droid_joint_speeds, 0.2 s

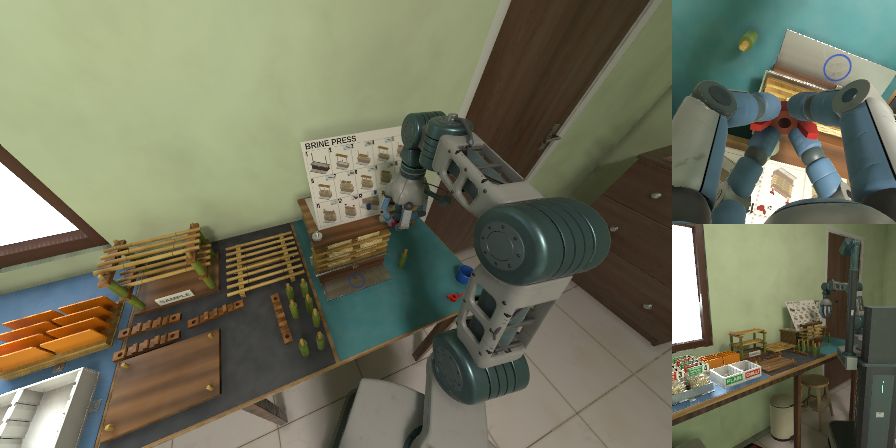R joints -5 -32 7 86 0 87 -73, 509 230 257, 0 0 -100, -35 94 0, 16, tips 0 -17 156, 17 0 156, 0 19 157, -18 0 157. Torso joints 595. Base. Head 25 45. Camera 14 198 707, 64 30 -71, 42 -91 0

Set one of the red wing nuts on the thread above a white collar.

[-0.29, 0.31, 0.72, -1.01, -0.01, 0.31, -0.04, 0.99, 0.000, 0.000, 0.000, 0.000, 0.000, 0.000, 0.000, 0.000, 0.000, 0.000, 0.000, 0.000, 0.000, 0.000, 0.000, 0.00, 0.00, 0.00]
